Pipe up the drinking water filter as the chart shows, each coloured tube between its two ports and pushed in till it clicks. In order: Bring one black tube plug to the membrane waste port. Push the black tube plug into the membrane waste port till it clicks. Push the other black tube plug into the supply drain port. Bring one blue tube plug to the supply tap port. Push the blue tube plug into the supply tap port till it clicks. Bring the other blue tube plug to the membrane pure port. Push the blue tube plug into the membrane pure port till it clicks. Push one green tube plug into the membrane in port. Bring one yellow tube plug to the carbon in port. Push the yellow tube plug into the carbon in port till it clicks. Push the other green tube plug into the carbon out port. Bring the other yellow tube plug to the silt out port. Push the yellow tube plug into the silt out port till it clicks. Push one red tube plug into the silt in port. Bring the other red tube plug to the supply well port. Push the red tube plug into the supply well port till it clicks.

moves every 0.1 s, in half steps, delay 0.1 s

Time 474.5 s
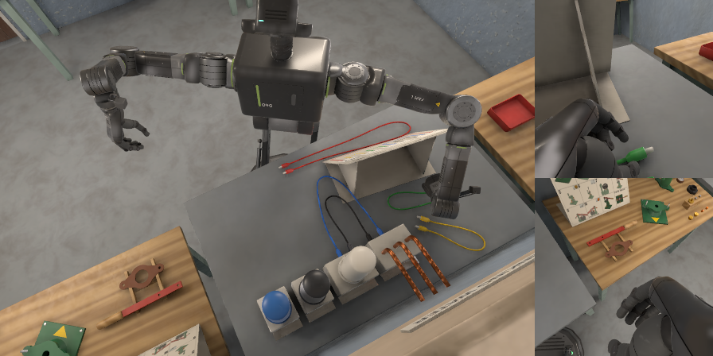C565 R393717392545588514447539424028t515525624i521569625m504568625r488569622l472571610e371709467 L655796373553583514525500403015t515475624i515432625m506457574r490460565l478461559e637709398

L511538506e495514493
L506526501e497516494
L502516500e497512496
L500508498e498504498
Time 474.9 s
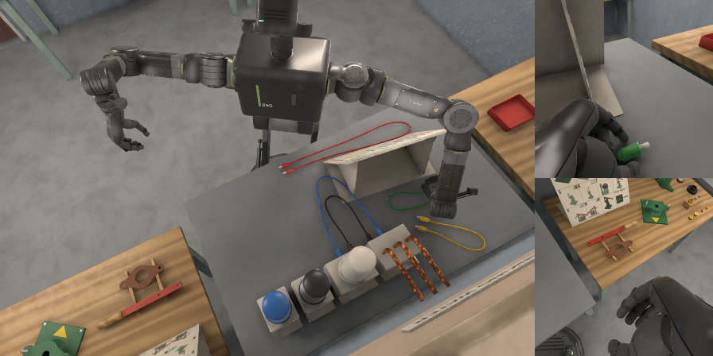C565 R393717391545588514447539424028t515525624i521569625m504568625r488569622l472571610e371709467 L657804375553584514525500403015t515475624i515432625m506457574r490460565l478461559e636712396

L500506498t499499500i499503500e500504498
Lt499496500i500505500
hold
Li500506500
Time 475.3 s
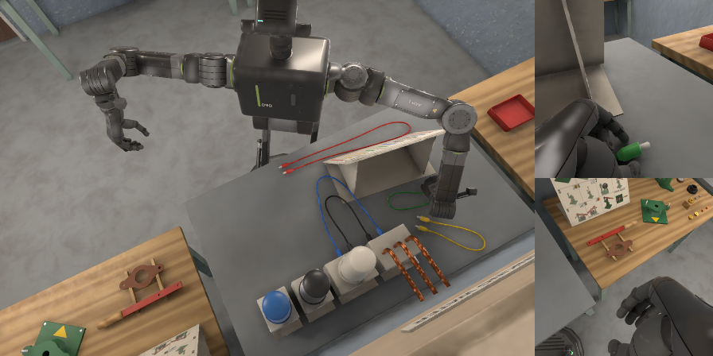C565 R392717392545588514447539424028t515525624i521569625m504568625r488569622l472571610e371709467 L657804375553584514525500403015t516475624i516433626m506457574r490460565l478461559e636713396

Lt499496500i500506499
Lt499496500i500507499
Lt499496500i500508499
Lt499496500
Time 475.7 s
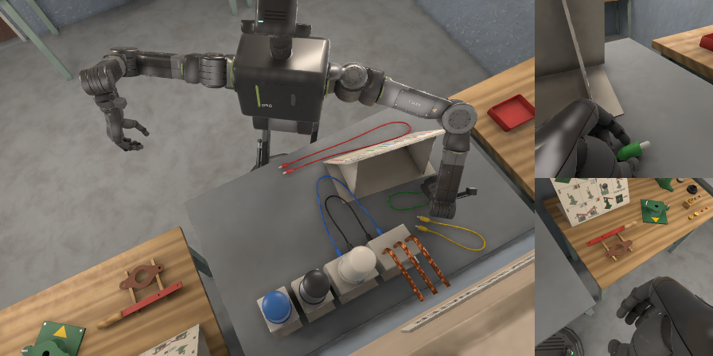C565 R392717392545588514447539424028t515525624i521569625m504568625r488569622l472571610e371709467 L657804375553584514525500403008t517470624i516437626m506457574r490460565l478461559e635713396

Lt498496500i499500500
Lt500485495i502515494m500500499r500500499
Lt502470487i506530485m500500497r500500497l501500497
Lt504459477i509540475
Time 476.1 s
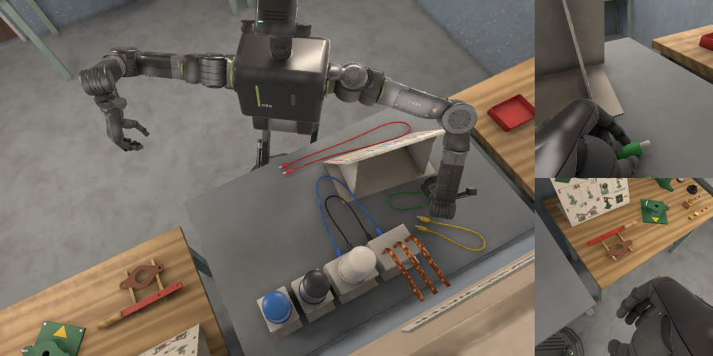C565 R392717392545588514447539424028t515525624i521569625m504568625r488569622l472571610e371709467 L657804375553584513525500403004t517467625i516440625m506457574r490460565l478461559e636713396

Li509539476m500500497r500500497
Lm500500497r500500497l501499498
Lm500500497l501499498
Lt504462479m500500497r500500497l500500498
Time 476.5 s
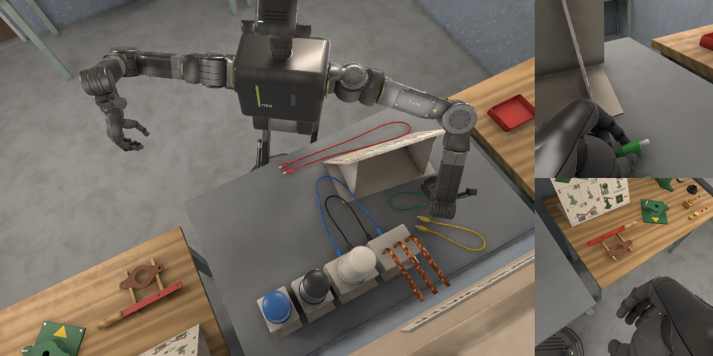C565 R393717392545588514447539424028t515525624i521569625m504568625r488569622l472571610e371709467 L657804375553584514525500403001t517465624i516441625m506456570r491460562l479460556e635713396

Lm500500497l500500498
Lm500500497r499499497l500500498
L502494498
L502476498t503462479m500500497l500499498
L498448498496500501500t503465481i508538478r500499498
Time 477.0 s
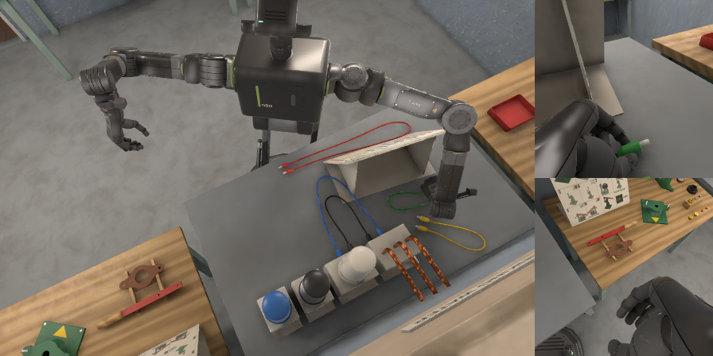C565 R393717392545588514447539424028t515525624i521569625m504568625r488569622l472571610e371709467 L657804375553584514525500403002t517465624i516441625m507456566r490459558l479460553e636712396

L491422495490502502500t501472486i506531484m500500497
L484410493481506505500t500479492i504525490m500499497r500499498l500499498
L476408488471512509500i504524490m500499498r500499499l500499499
L469412483466516512500t502474489i504528487r500498499
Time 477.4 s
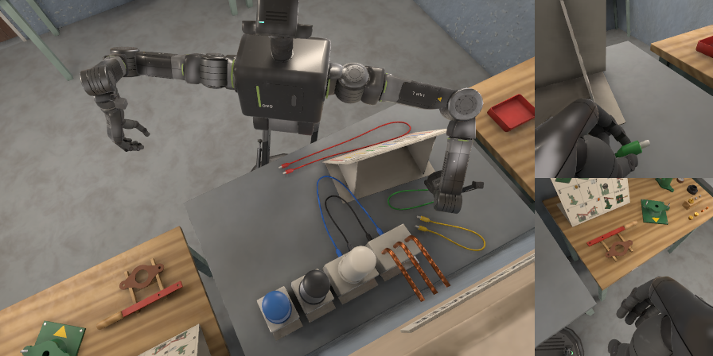C565 R393717391545588514447539424028t515525624i521569625m504568625r488569622l472571610e371709467 L656792374551586507523494403002t516466624i517441625m507456562r490458556l478459551e639709407

L460416481464518513500t505469485i503531483m500499501
L454420480466518514500t507465482i505534480r499499500
L449422479468520514500t508462479i507537477
L443424478468522514500t509460478i508539475
